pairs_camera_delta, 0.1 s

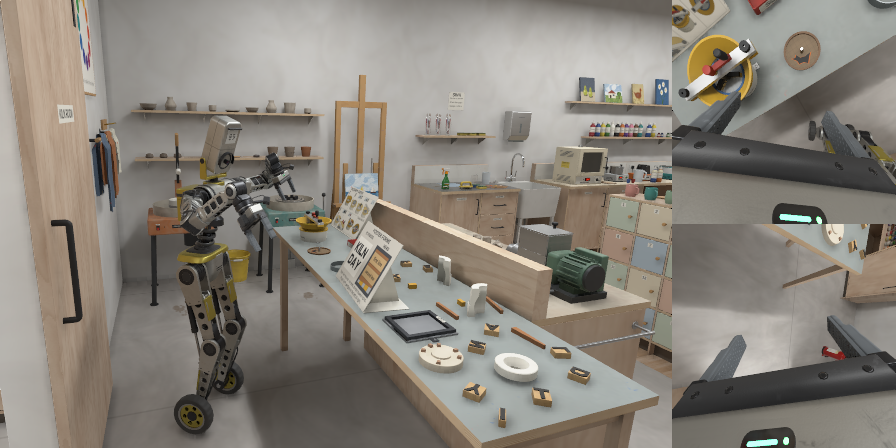R -247 61 1602, 50 86 -12, 55 -42 -73, 110. L -260 -164 2545, 39 88 28, -38 43 -82, 110. Base. Camera 745, 2 -97 -23

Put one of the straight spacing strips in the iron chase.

R: position x=+0 y=+0 z=+0 | L: position x=+0 y=+0 z=+0 rotation rx=+0.0 ry=+0.0 rz=+0.0 | base forward=+2 left=+0 turn_left=-0.3
